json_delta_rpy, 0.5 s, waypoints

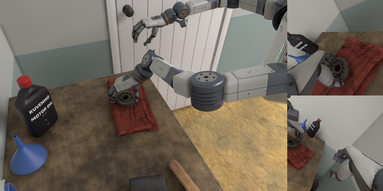R 605 -158 147, 43 26 -87, 74 45 50, 36, tips 15 21 124, 21 72 125, 4 72 126, -12 73 122, -27 75 110. L 593 110 34, 1 1 -100, -99 -11 -1, 76, tips 15 -5 125, 21 -98 126, 4 -94 126, -12 -92 121, -28 -93 108. Camera 346 736 661, 20 -71 -67, -96 -27 0

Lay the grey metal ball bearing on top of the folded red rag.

{"right": {"position": {"x": -0.3, "y": 0.0, "z": 0.1}, "thumb": {"thumb_x": -0.1, "thumb_y": 0.1, "thumb_z": 0.0}, "index": {"index_x": 0.0, "index_y": -0.1, "index_z": 0.1}, "middle": {"middle_x": 0.0, "middle_y": -0.2, "middle_z": -0.1}, "ring": {"ring_x": -0.7, "ring_y": -0.7, "ring_z": 0.6}, "little": {"little_x": -0.2, "little_y": -0.3, "little_z": -0.2}}, "left": {"position": {"x": 0.5, "y": -0.5, "z": -9.6}, "rotation": {"roll": -0.1, "pitch": -0.2, "yaw": 0.0}, "grip": 0.73, "thumb": {"thumb_x": 0.0, "thumb_y": -2.5, "thumb_z": -0.4}, "index": {"index_x": 0.0, "index_y": 0.8, "index_z": -0.1}, "middle": {"middle_x": 0.0, "middle_y": -0.1, "middle_z": -0.6}, "ring": {"ring_x": 0.0, "ring_y": -0.2, "ring_z": 0.0}, "little": {"little_x": 0.0, "little_y": -0.3, "little_z": 0.6}}}
